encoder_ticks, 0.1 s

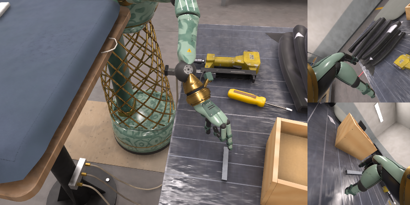R joints 107 25 -53 77 -48 32 79, 400 -564 45, 14 -18 -97, 71 -67 22, 47, tips 13 -1 105, 12 81 106, 5 37 63. L joints 134 -10 77 49 104 84 -123, 451 -55 312, 0 0 -100, -100 0 0, 81, tips 13 10 103, 18 -89 104, 3 -89 105. Torso joints 573. Camera 356 -1007 654, -19 66 -73, 98 20 -7
3267,2335,1449,2928,1497,2412,2942,47,13,-1,105,12,81,106,5,37,63,3573,1939,2928,2602,3234,3006,647,81,13,10,103,18,-89,104,3,-89,105,573

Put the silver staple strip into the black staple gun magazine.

3253,2331,1433,2900,1466,2424,2910,34,13,10,105,13,74,105,5,37,62,3573,1939,2928,2602,3234,3006,647,81,13,10,103,18,-89,104,3,-89,105,573
